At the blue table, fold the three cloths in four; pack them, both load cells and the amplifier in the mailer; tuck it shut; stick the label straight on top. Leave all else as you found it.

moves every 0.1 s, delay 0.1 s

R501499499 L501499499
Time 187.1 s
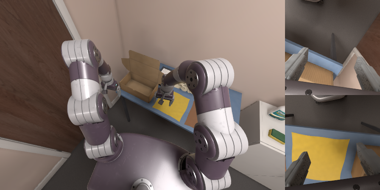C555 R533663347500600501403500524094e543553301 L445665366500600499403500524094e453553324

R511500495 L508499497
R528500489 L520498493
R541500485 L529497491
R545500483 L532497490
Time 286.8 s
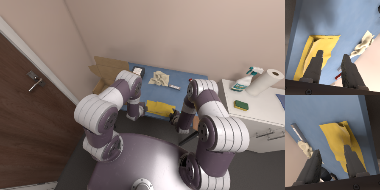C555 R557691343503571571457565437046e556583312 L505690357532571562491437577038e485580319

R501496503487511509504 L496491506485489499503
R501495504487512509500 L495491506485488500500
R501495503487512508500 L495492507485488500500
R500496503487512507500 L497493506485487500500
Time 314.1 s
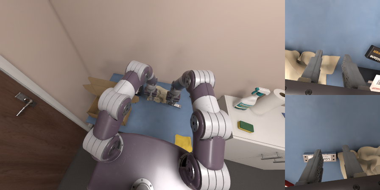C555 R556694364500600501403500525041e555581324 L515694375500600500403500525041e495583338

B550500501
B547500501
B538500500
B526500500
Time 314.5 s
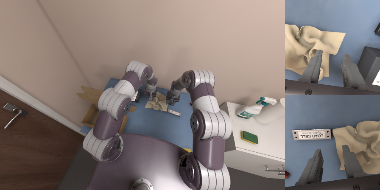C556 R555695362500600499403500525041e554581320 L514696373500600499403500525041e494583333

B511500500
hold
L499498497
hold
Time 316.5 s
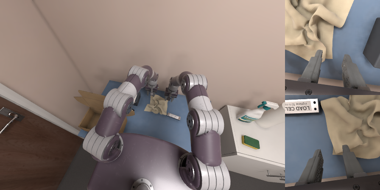C555 R555698374500600500403500525041e554591325 L517699386500600500403500525041e495594340

R500504507 L500503502500515500500
R500506509 L500504503500519500500
R500505511 L499503503500519500500
R500505510 L499503501500519500500
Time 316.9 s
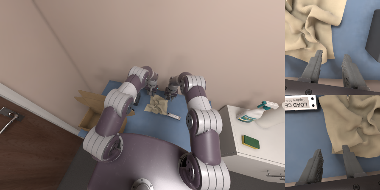C555 R555700377500600500403500525041e554594327 L517700387500600500409500541041e495595341

R500505509 L499503501500519500497
R500505509 L499504501501519500500
R500505510 L500504502501519500500
R500506510 L500503502500519500500
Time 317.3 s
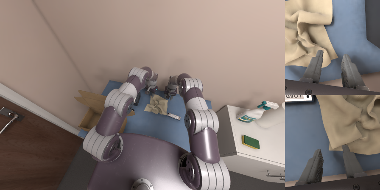C555 R555702381500600500403500525041e554600328 L517702388500600500424500565038e494597341

R500506510 L499503502500519500500
R499506509 L499503502500519500500
R499506508 L500503503500519500500
R500508506 L500503502500519500500
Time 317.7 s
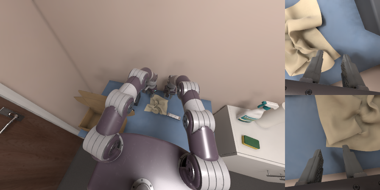C555 R555705386500600500403500525041e554607329 L517703390500600500445500583038e494600342

R500509504 L499504502501519500500
R500510503 L499504502501519500500
R499510503 L499505502500519501500
R500511503 L500511502500519501500
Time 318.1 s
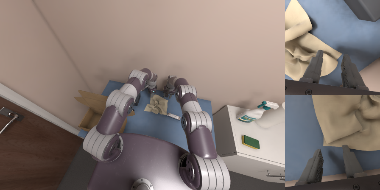C555 R555709388500600500403500525041e554615329 L517705391500600500470500595038e494602343

R500511502 L502518502500519500500
R500511501 L502523502501519500500
R499509500 L502523502501518500500
R499505499 L501514501501511500500
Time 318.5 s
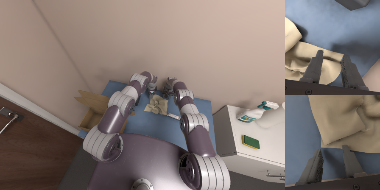C555 R555713390500600500403500525041e554623329 L517711392500600500494500600038e495611343

hold
L500499498
L500499498500500500500
hold
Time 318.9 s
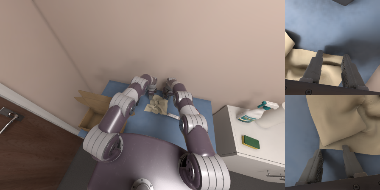C555 R554716390500600500403500525041e554626328 L518716393500600500507500600038e495615343

hold
hold
R500499498
R499501497501500500500 L500501498
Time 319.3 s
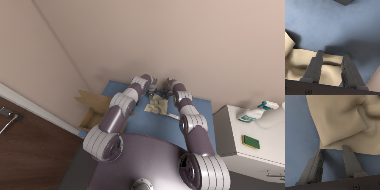C555 R554716390500600500403500525041e553626328 L518716393500600500508500600038e495615343

R498505496504500500500 L501504497
R497506495504500500500 L501507497
R498506495 L500507498
R499505496 L500506498
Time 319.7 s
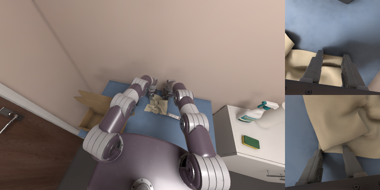C555 R554718389500600504403499525041e553622329 L518719392500600500508500600038e495617343

R500504497 L500503499
R500502497501500500490 L500502499500500499493
R501502497500500500490 L499501498
R502502497500500500491 L499501497500500500490
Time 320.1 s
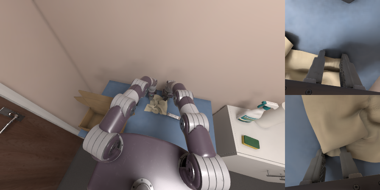C555 R554719389500600505403499525031e553623329 L518720393500600500508500600031e495619344

R502502497 L500501497500500500490
R502502497500500500494 L500501497500500500494
R503502497 L499500496
R503501497500500500493 L499500496500500501493
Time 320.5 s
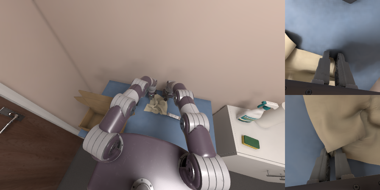C555 R555719389500600504403499524016e554622329 L518720392500600500508500600015e495618344

R503501497 L500500496
R502501498500500500495 L500500496500500500495
R502501498
L499500497
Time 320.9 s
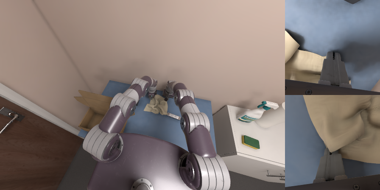C555 R555719388500600504403499525002e554622329 L518720391500600500508500600002e495617343

R501501498
hold
hold
hold
R501489492 L499488496500501500500
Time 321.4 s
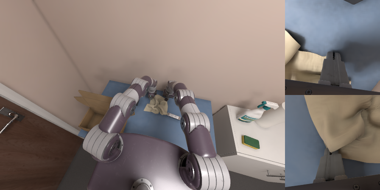C555 R556719388500600504403499525002e554622329 L518720390500600500508500600002e495617343

R501476486499500500500 L499475493500503500500
R502467483 L499467490500503500500
R503467482498500500500 L498466489500503500500
R504468482 L498467489
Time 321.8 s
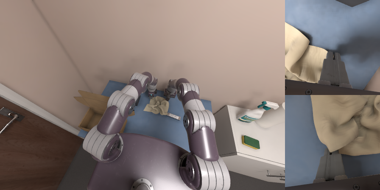C556 R556712384500600504403499525002e555609328 L518712388500600501511499599002e495607342

R504468483498499500500 L498468490499502501500
R504468484498500500500 L498468490499502501500
R504469483497500500500 L498468490500502500500
R504469483 L498469489500502500500
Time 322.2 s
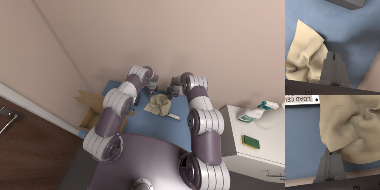C555 R558697377500600502403500525002e556593326 L517698384500600500514500599002e495593339

R504469482498500500500 L498469487
R502470481 L497470485499499500500
R501470480 L496471484500497500500
R500471480 L496472482500497500500
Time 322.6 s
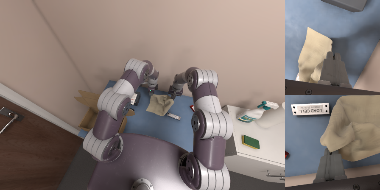C555 R559685370500600501403500525002e556580321 L516685379500600501514499599002e493580335

R499471479 L496472482499497500500
R499471479 L496472482499496500500
R499471479 L496473483499496500500
R498471480 L496473482500496501500
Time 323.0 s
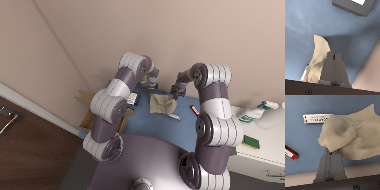C555 R559674361500600500403500525002e556568314 L515674372501600501509499600002e491569329

R497471480 L496472482500496501500
R496471480 L496472482500496500500
R496471480 L495472483499496500500
R495471480 L495472482499496500500
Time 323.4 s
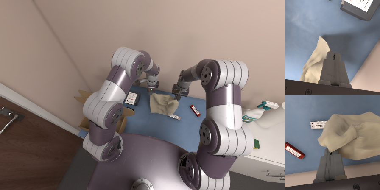C555 R559664354500600500403500525002e555557305 L513664366500600501504499600002e488559321

R495474481 L495474484500496500500
R497483488 L497483489500497500500
R499493495
hold
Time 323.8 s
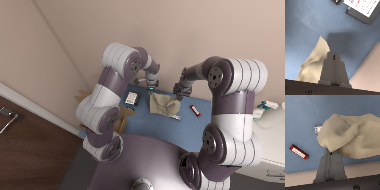C555 R557653348500600500403500524002e555549297 L512654360500600501499499600002e485551314

hold
hold
hold
R499498497
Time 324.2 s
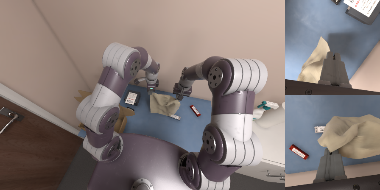C555 R557654348500600500403500525002e554549296 L512654360500600500499500600002e485551314

L500499498
hold
hold
hold
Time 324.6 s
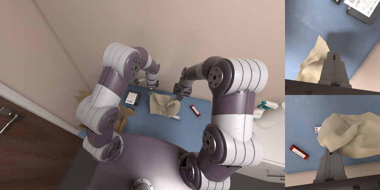C555 R557653347500600500403500524002e554549296 L512654360500600500499500600002e485551314

hold
hold
hold
B493499500
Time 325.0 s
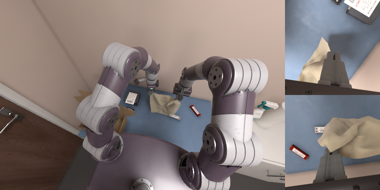C555 R557653347500600500403500525002e554549296 L512654360500600500499500600002e485551314

B481496500
B466493500
B454491500
B445490499
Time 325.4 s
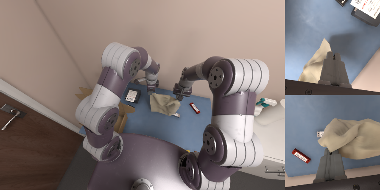C556 R557654346500600499403500525002e554549296 L511655358500600500499500600002e485551313

B440489499
B439488499
B442489500
L500500502 B449490500
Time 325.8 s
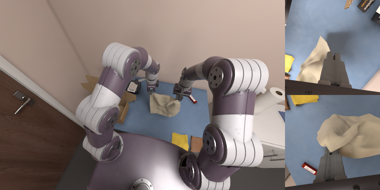C555 R557653348500600500403500525002e555549300 L512654360500600500499500600002e485551318

B459492500
B473495500
B488498500
hold
